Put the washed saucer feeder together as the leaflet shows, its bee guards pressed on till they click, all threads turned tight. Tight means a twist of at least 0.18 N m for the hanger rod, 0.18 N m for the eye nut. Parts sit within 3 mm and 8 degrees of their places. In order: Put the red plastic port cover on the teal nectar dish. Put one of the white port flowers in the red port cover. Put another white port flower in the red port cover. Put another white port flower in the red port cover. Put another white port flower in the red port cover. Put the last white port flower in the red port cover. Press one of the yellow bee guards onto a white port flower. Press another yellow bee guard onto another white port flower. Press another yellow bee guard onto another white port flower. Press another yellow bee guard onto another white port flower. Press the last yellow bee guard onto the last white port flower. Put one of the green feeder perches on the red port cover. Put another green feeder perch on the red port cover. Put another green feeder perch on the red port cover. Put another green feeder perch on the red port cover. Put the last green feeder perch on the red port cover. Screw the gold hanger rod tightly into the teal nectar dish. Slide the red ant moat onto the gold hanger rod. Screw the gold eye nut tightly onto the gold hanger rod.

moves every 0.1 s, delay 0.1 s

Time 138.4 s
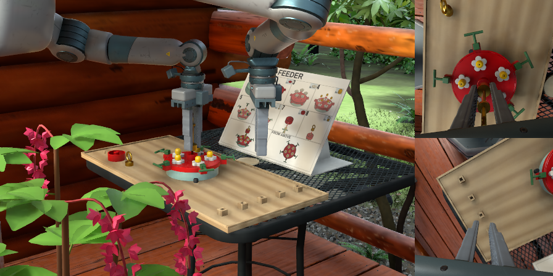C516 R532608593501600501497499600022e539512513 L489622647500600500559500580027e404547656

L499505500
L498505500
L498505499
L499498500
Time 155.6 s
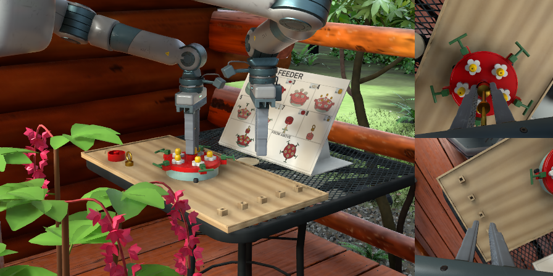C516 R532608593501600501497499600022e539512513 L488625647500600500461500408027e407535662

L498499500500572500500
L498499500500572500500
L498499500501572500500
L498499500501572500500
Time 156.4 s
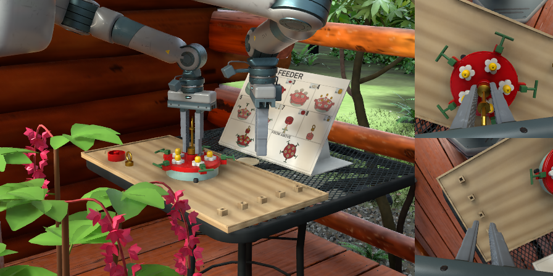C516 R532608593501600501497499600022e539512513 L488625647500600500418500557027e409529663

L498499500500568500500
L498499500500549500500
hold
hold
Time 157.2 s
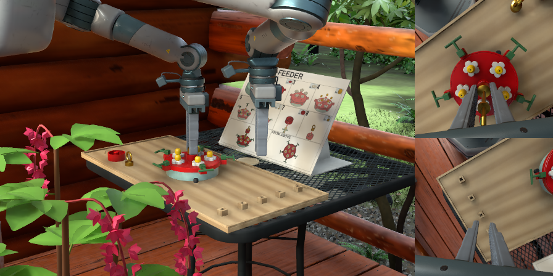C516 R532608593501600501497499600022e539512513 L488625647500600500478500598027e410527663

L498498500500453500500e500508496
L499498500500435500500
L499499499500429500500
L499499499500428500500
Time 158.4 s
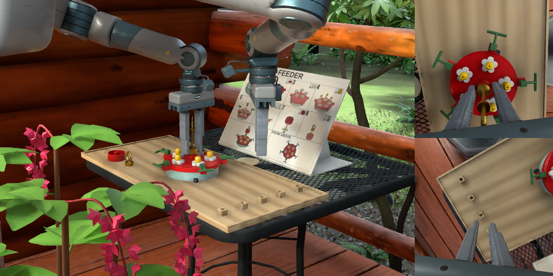C516 R532608593501600501497499600022e539512513 L488625648500600500433500426037e407533662

L499499500500428500500
L499499500500428499500
L498499499500428500500
L498499499500428500500
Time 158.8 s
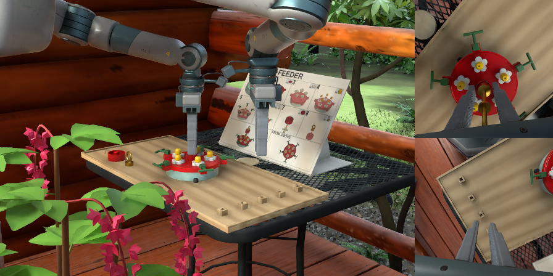C516 R532608593501600501497499600022e539512513 L488625648500600500509500400037e406537661

L498499499500428500500
L499499500501428500500
L499499500501428500500e499514489
L499498500501428500500
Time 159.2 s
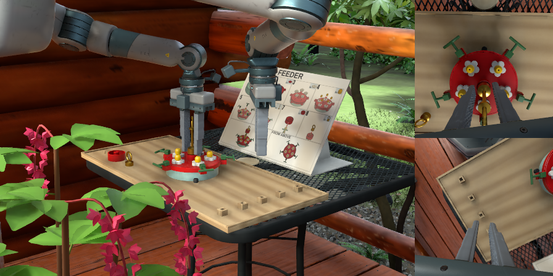C516 R532608593501600501497499600022e539512513 L488625648500600500580500440037e405540660

L498499499500428500500
L498499499500428500500
L499499499500428500500
L499499500501428500500
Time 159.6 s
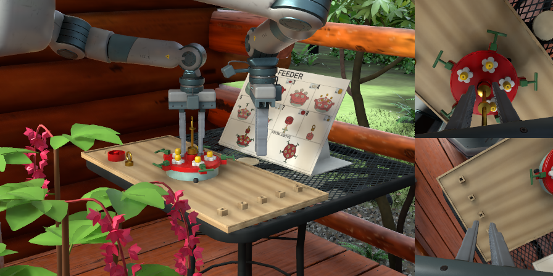C516 R532608593501600501497499600022e539512513 L488625648500600500598500520037e404545657

L499499500501432500500
L498499500501452500500
L498499499500474500500
hold
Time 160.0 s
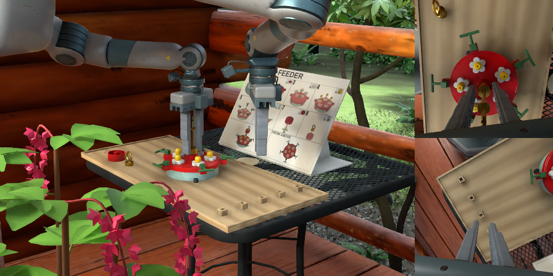C516 R532608593501600501497499600022e539512513 L488625648500600500560500580037e403549654

hold
hold
hold
L499499500500523500478
L499499500500547500500
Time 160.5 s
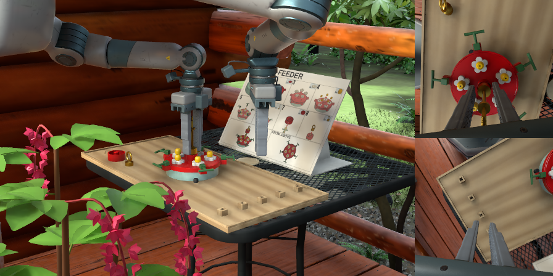C516 R532608593501600501497499600022e539512513 L488625647500600500559500581037e403549654

L499499500500565500500
L499499500500570499500
L499499500500571499500
L498499500500572499500
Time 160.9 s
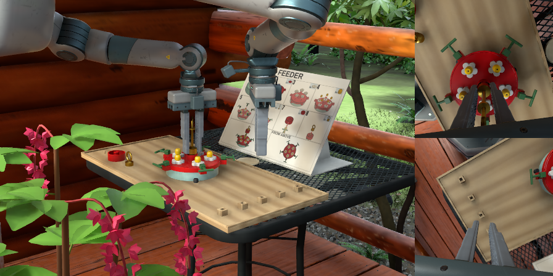C516 R532608593501600501497499600022e539512513 L488625648500600500595500532027e404546656

L498499500500572500500
L498499500500572500500
L498499500500572500500
L498499500500572500500
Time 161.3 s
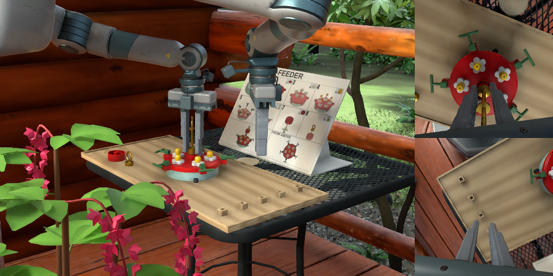C516 R532608593501600501497499600022e539512513 L488625648500600500587500452027e405541659

L498499500500572500500
L498499500500572500500
L498499500500572500500
L498499500500569500500
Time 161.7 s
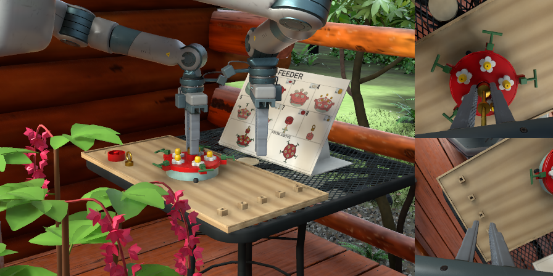C516 R532608593501600501497499600022e539512513 L488625647500600500523500403027e406537661

L498498500500556500500
L498498500500542500500
L498498500500530500500
L498498500500526500500
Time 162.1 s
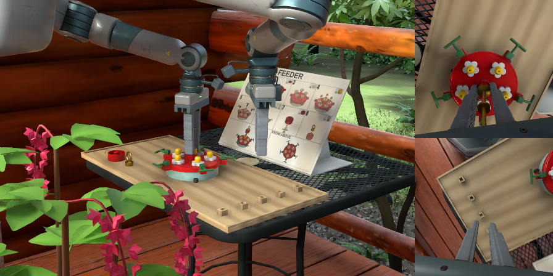C516 R532608593501600501497499600022e539512513 L488625647500600500455500411027e407534662

L498498500500524500500
L498498500500526500500
L498498500500539500500
L498498500500554500500e503498498
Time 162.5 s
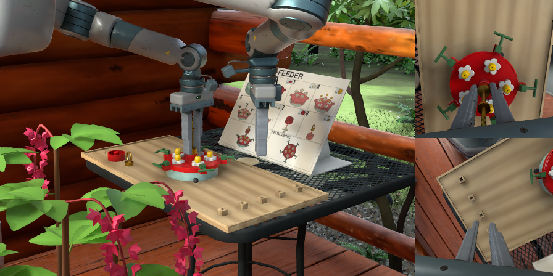C516 R532608593501600501497499600022e539512513 L488625647500600500431500428027e408533662

L498498500500565500500
L498498501500567500500
L498498501500556500500
L498498501500542500500
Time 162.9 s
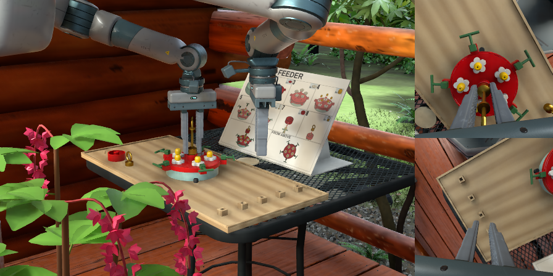C516 R532608593501600501497499600022e539512513 L488625647500600500401500487027e408532662

L498498501500530500500
L498498501500526500500
L499498501500524500500
L499498500500526500500
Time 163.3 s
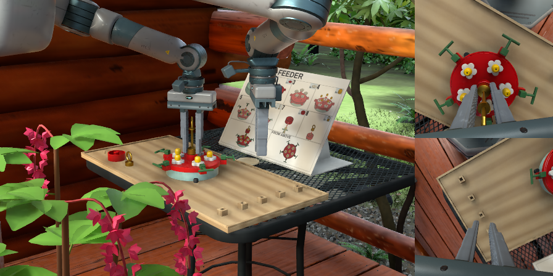C516 R532608593501600501497499600022e539512513 L488625647500600500404500530027e408530663

L499498500501539500500
L499498500501554500500
L499498501501565500500
L499498501501566500500
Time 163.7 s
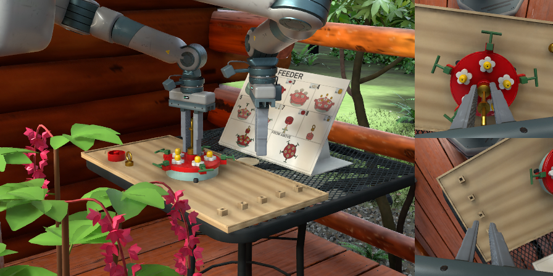C516 R532608593501600501497499600022e539512513 L488625647500600500432500573027e409528663

L499498500501548500500
L499498500500527500500
hold
hold
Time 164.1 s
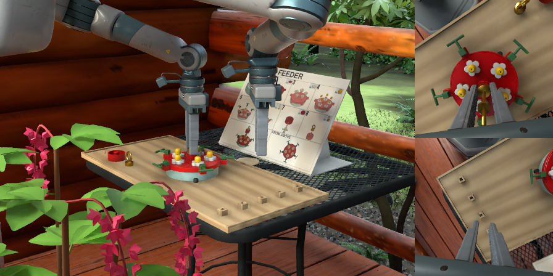C516 R532608593501600501497499600022e539512513 L488625647500600500476500597026e409527663

hold
hold
L499498500500477500510
L499498500501454500500
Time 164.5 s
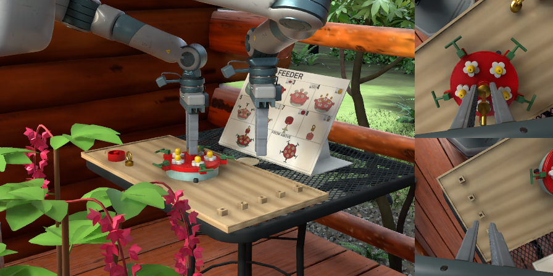C516 R532608593501600501497499600022e539512513 L488625647500600500474500597034e410527663

L499498500500436500500
L498499499500430500500
L498499499500429499500
L498499499500429499500
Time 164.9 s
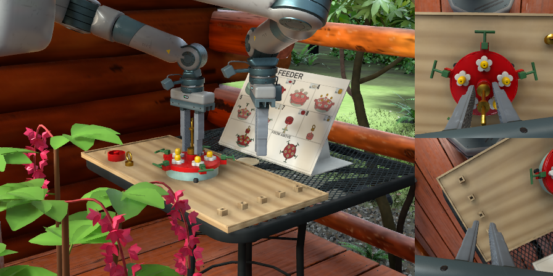C516 R532608593501600501497499600022e539512513 L488625648500600500414500551036e409529663

L499499499500429500500e498511495
L499499500500429500500
L499499500500429500500
L498499500500429500500
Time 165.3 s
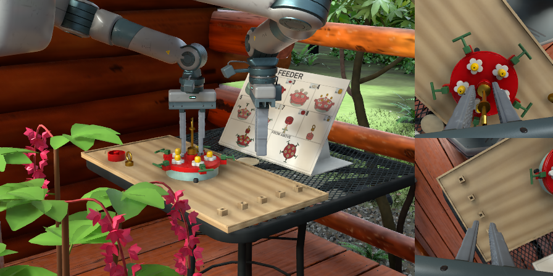C516 R532608593501600501497499600022e539512513 L488625647500600500402500482036e408531662

L498499500500429500500
L498499500500429500500
L498499499501429500500
L499499499501429500500
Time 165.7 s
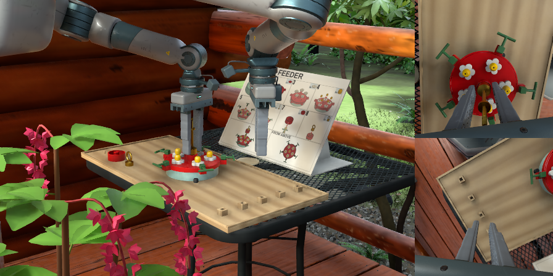C516 R532608593501600501497499600022e539512513 L488625648500600500447499415036e407534662

L499499499501429499500
L499499500500429499500
L498499500500429499500
L499499500500429500500
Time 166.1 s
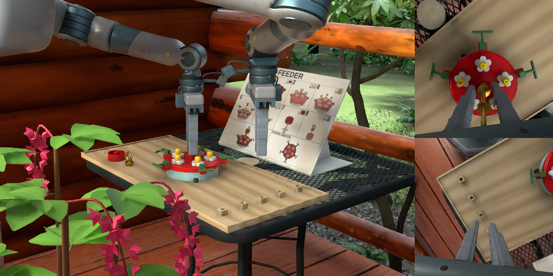C516 R532608593501600501497499600022e539512513 L488625647500600500526500403036e406537661

L498499499500430500500e499514491
L499499499500430500500
L499499499500429500500
L499499500501429500500
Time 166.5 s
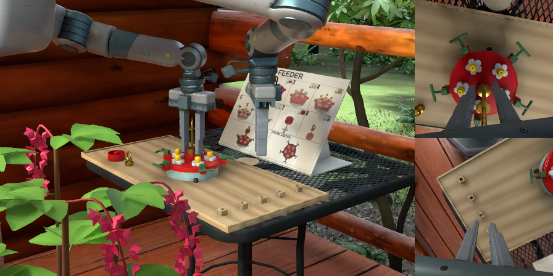C516 R532608593501600501497499600022e539512513 L488625647500600500588500453036e405541659

L498499500501429500500
L498499500500433500500
L498499500500452500500
L498499500500474500500
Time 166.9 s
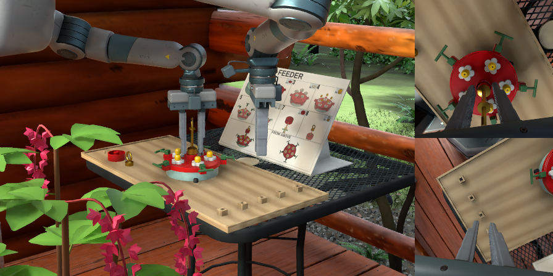C516 R532608593501600501497499600022e539512513 L488625648500600500595500531036e404545657

hold
hold
hold
hold
L499498500500522500478
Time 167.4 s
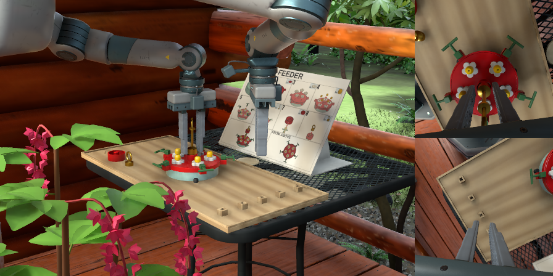C516 R532608593501600501497499600022e539512513 L488625648500600500590500544036e404546656

L499498500500544500500
L499499500500561500500
L499499499500566500500
L499499499500568500500
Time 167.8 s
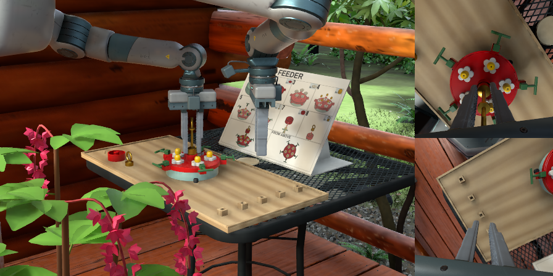C516 R532608593501600501497499600022e539512513 L488625648500600500600500507027e404544657

L499499499500568500500
L499499499500568500500
L498499500500568500500
L498498500500568500500
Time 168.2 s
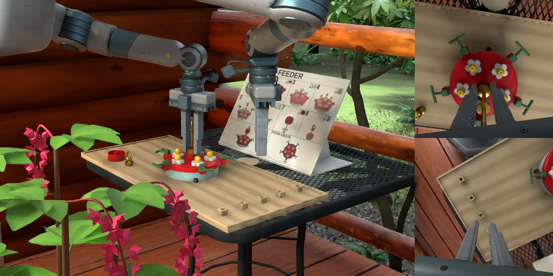C516 R532608593501600501497499600022e539512513 L488625648500600500575500434027e406540660

L498498500500568500500
L498498500500568500500
L498498500500568500500
L498498500500568500500
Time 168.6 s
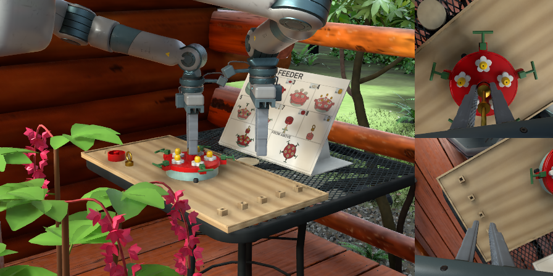C516 R532609593501600501497499600022e539512513 L488625647500600500506500400027e407536661

L498498500500567500500
L498499500500563500500
L498499500500557500500
L498499500500549500500e503498498
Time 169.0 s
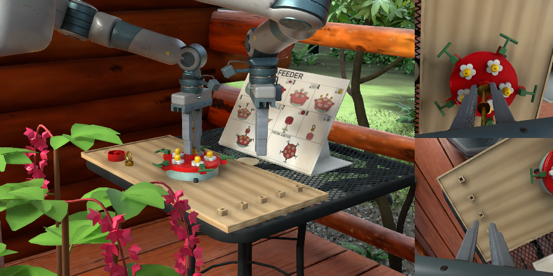C516 R532608593501600501497499600022e539512513 L488625647500600500435500424027e407533662

L498499500500541500500
L498500500500537500500
L499500501500534500500
L499500501500534500500
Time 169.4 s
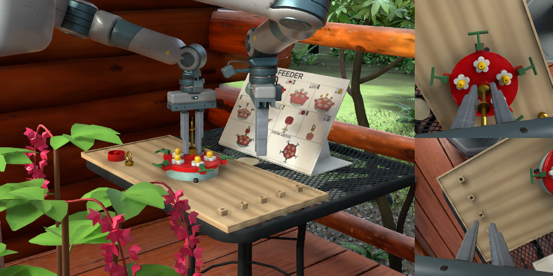C516 R532608593501600501497499600022e539512513 L488625647500600500405500467027e408532662

L499500501500534500500
L499500501500534500500
L499500501500532500500
L499500501500523500500
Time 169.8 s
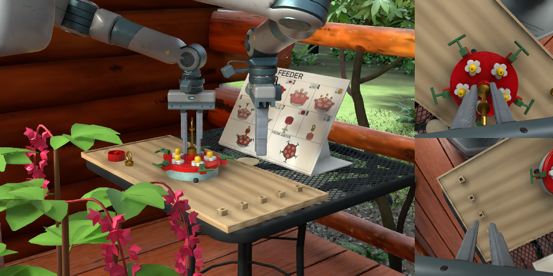C516 R532608593501600501497499600022e539512513 L488625647500600500400500507027e408531663

hold
hold
hold
hold
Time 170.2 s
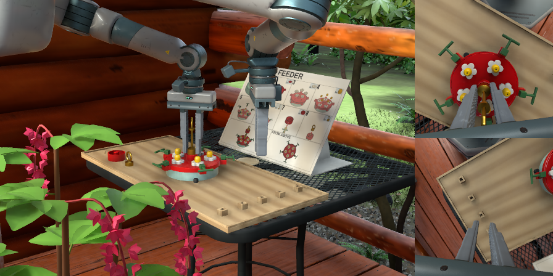C516 R532608593501600501497499600022e539512513 L488625647500600500404500527027e408530663

L499500501501510500500
L499500501501520500500
L499500501501528500500
L499499501501531500500
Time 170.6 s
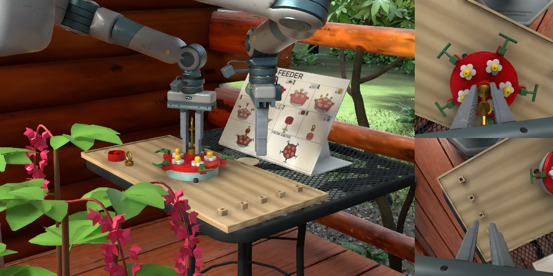C516 R532608593501600501497499600022e539512513 L488625647500600500407500536027e409530663

L499499501501532500500
L499499500500498500500
hold
hold
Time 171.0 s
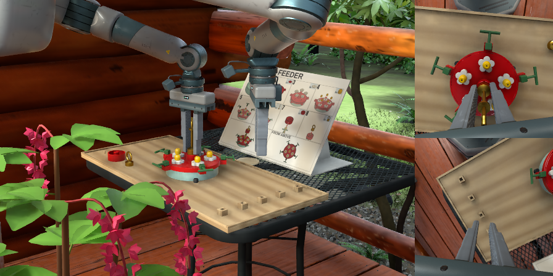C516 R532608593501600501497499600022e539512513 L488625648500600500418500557027e409529663

hold
hold
L498499499500509500500
L498500499500520500500
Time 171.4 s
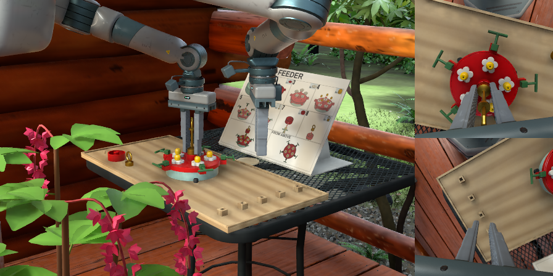C516 R532608593501600501497499600022e539512513 L488625648500600500413500550027e409529663

L498500499500529500500
L498501499500530500500
L498501499500522500500
hold
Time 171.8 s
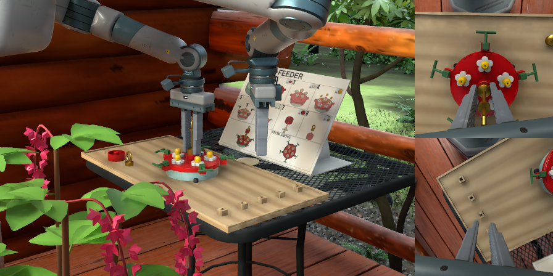C516 R532608593501600501497499600022e539512513 L488625647500600500432500573027e409528663

hold
hold
hold
L499500500500511499500
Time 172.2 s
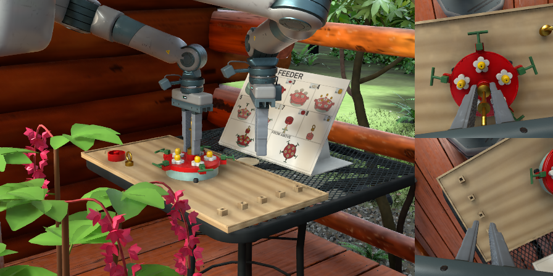C516 R532608593501600501497499600022e539512513 L488625647500600500437500577026e409528663

L499500500500521499500
L499500499500529500500
L499500499500530500500
L499500499500522500500
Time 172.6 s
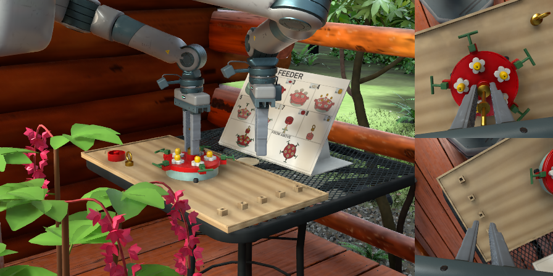C516 R532608593501600501497499600022e539512513 L488625647500600500455500589026e409528663

hold
L498500499
hold
hold
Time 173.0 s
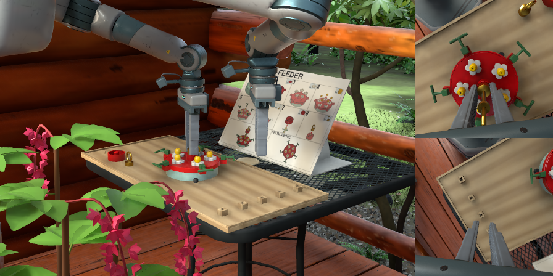C516 R532608593501600501497499600022e539512513 L488625647500600500468500595026e410527663

L498500499500501500518
hold
hold
hold
L499492499
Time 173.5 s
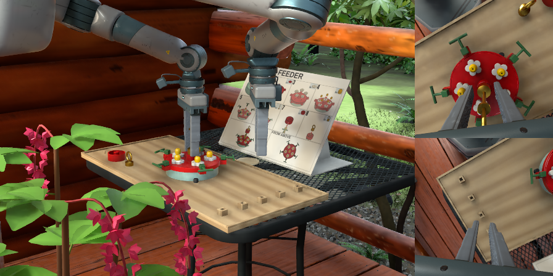C516 R532608593501600501497499600022e539512513 L488626647500600500468500595044e410528663

L499480499
L499463500
L499446500
L498435501
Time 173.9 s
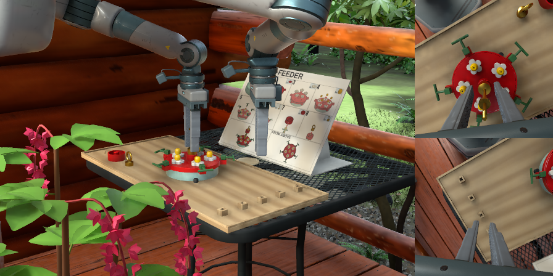C516 R532608593501600501497499600022e539512513 L488620647500600500469500595044e409524665

L498430500
L494434502500498500503
L488443504499494500500
L476465511499486500505
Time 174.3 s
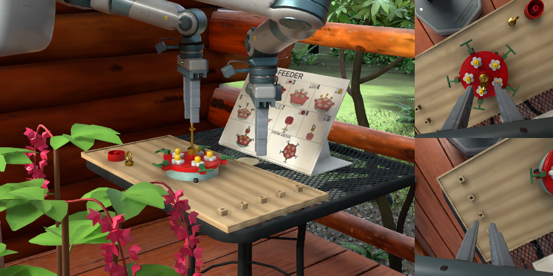C516 R532608593501600501497499600022e539512513 L488599647501600500468500595045e408511671

L463494518499478501500
L452519524500471501504
L447533527500467501500
L445536527500466500505
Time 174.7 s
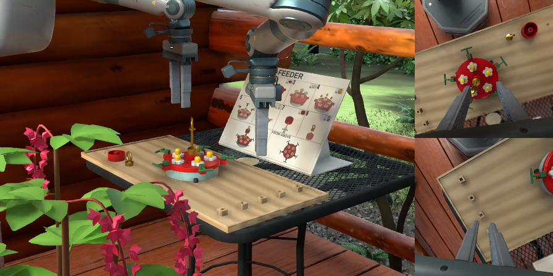C516 R532608593501600501497499600022e539512513 L478593653500600500449500586054e399507680

L445536527499466500500
L445537526499466500504
L445536527500466501500
L445537527500466501504
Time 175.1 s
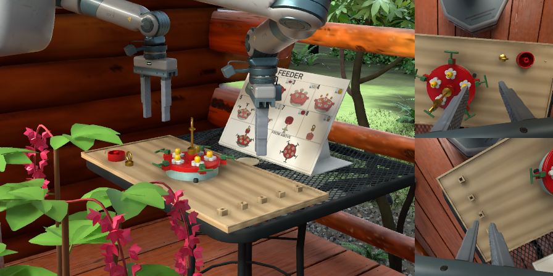C516 R532608593501600501497499600022e539512513 L460605662501600500419501559063e382514690

L445536527500466500500
L446536527500467500504
L448534525500468500500
L456530521500473500500
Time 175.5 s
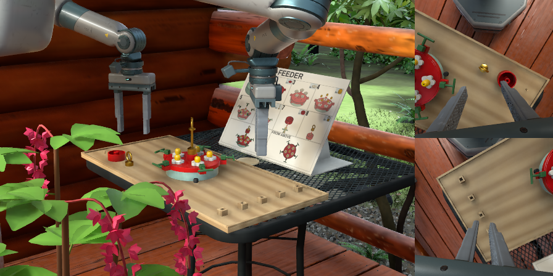C516 R532608593501600501497499600022e539512513 L442618671500600500403500523071e365522695

L468526515500480500500
L482519509500489500500
L491511504
hold
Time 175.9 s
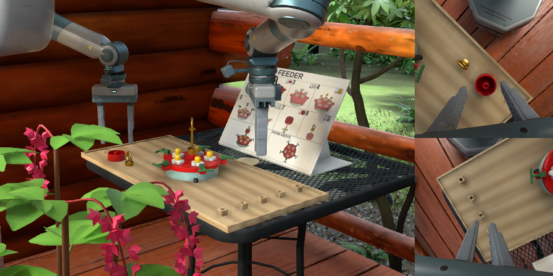C516 R532608593501600501497499600022e539512512 L430628677500600500400500497071e353528696

hold
hold
L499509500
L499519500
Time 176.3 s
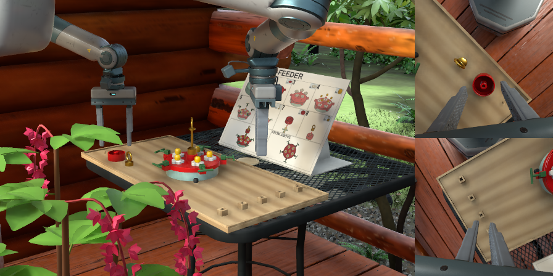C516 R532608593501600501497499600022e539512512 L430629677500600500400500496071e353528696

L499526500
L499524500
L499516500
L499507499500500500470
